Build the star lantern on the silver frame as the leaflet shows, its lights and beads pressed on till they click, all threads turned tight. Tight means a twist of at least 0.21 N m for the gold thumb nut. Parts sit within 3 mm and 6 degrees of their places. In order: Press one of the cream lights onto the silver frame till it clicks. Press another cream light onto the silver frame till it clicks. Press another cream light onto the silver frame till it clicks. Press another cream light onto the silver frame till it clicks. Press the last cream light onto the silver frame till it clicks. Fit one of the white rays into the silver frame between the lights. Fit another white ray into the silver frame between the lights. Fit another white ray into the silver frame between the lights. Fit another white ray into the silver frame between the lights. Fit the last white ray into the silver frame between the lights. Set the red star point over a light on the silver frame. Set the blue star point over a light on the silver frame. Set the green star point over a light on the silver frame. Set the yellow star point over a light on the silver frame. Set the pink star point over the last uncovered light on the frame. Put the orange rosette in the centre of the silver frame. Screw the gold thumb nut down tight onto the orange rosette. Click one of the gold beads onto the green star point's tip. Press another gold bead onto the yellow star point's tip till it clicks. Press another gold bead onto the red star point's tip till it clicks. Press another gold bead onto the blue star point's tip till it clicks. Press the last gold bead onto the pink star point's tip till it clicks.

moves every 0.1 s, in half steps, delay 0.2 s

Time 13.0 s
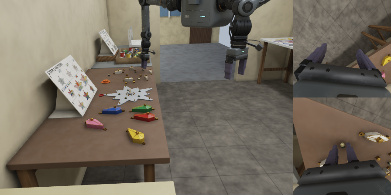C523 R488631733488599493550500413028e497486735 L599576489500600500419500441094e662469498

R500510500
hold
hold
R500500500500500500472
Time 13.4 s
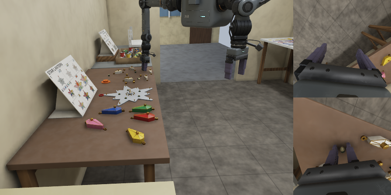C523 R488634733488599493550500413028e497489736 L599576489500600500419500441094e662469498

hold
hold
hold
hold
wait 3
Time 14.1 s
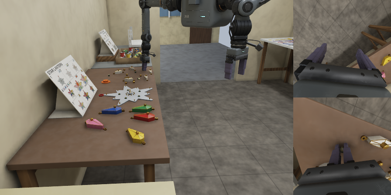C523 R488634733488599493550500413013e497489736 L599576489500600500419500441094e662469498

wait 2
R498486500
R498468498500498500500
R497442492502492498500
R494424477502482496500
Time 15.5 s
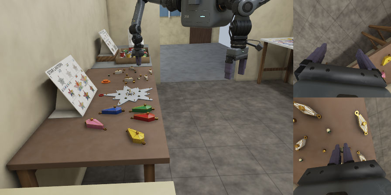C523 R477613700501600509599500486013e492477730 L599576489500600500419500441094e662469498

R474500424518436503500
R475502432516444505500
R479502438511454507500e487582457
R482502446509458507500e464524455
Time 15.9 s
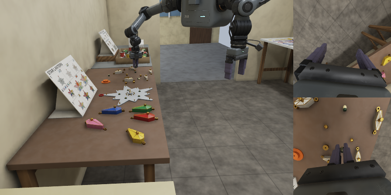C523 R471613682492598520593500537013e496511733 L599576490500600500419500441094e662469498

R482502448508460505500e457504456
R482502444509456507500e458504452
R474500420511436513500e459514442
R466500397511418517500e461514439
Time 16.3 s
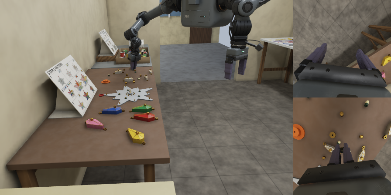C523 R466613668478595522572500569013e488521720 L599576490500600500419500441094e662469498

R464500395511416519500e473514456
R466500401506420521500e491508483
R473502410503428518500e501496508
R475500418499434518500e506482523
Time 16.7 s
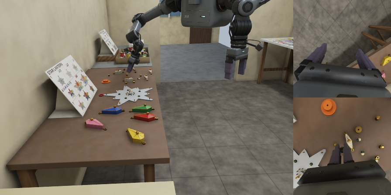C523 R459613646455589508518500598013e482525710 L599576489500600500419500441094e662469498

R474498424495436516500
R474496422493436515500
R471496417491434515500
R469496413489428517500
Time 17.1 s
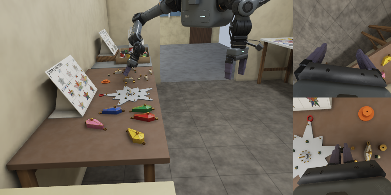C523 R454613630447584486474499597013e483522712 L599576490500600500419500441094e662469498

R464496403485420517500
R461498390481412516500
R461506384477406514500
R463516389477408510500
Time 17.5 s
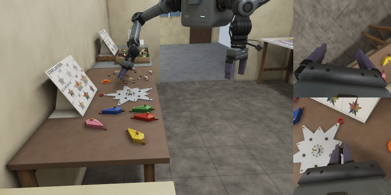C523 R445613606459573446420500560013e481522709 L599576490500600500419500441094e662469498

R468532405480422504500
R476548428484440501500
R487554459490464499500
R495550484494486500500
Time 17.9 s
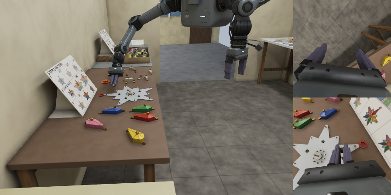C523 R438621585497562422400500504013e476530689 L599576489500600500419500441094e662469498

R498538498
R500524502
R498512502
R500506500500500500515
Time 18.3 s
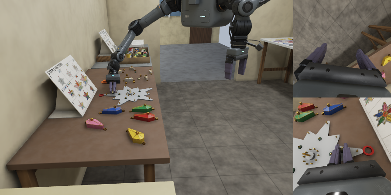C523 R438629583502560420400500497013e477536681 L599576489500600500419500441094e662469498

hold
hold
hold
hold
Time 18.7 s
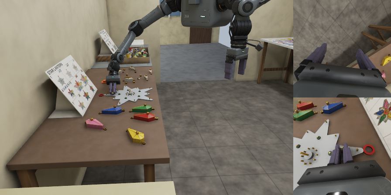C523 R438630583502560420400500497023e477536680 L599576489500600500419500441094e662469498

hold
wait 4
R500498500504500500500
R500496500510500501500
R498498502524500500500
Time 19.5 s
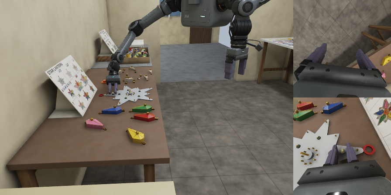C523 R438630583502560420400500497028e477536680 L599576489500600500419500441094e662469498

R500504504538500499500
R500504504550500502500
R502506504558500501500
R502506506562500501500
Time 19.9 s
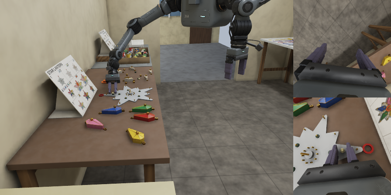C523 R437630583502573432400500498028e474531678 L599576490500600500419500441094e662469498

R500506506562500501500
R499506508558500501500
R500506506552498502500
R502506504540500501500
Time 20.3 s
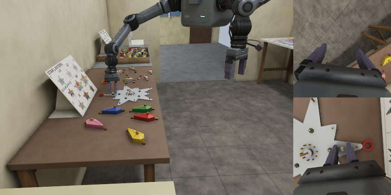C523 R438631585501595470400500498028e470523658 L599576490500600500419500441094e662469498

R502504500524500500472
R500504502512500501500
hold
hold
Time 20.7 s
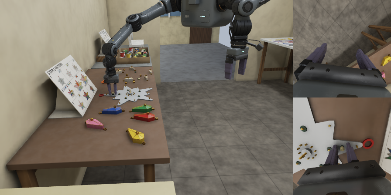C523 R437632585500600498400500497028e477523635 L599576489500600500419500441094e662469498

R502500500
hold
hold
hold
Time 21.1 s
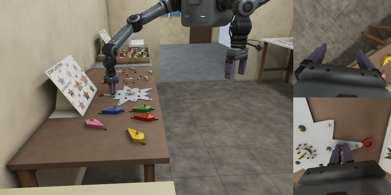C523 R438632586500600500400500497013e478523633 L599576489500600500419500441094e662469498

R500484500
R502470500
R518468501
R540478499
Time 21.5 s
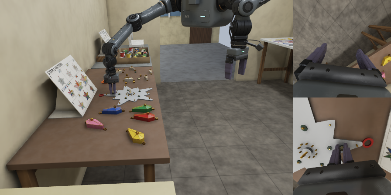C523 R438629586500600500400500498013e476521636 L599576489500600500419500441094e662469498

R550496500
R546510500
R528510502
hold
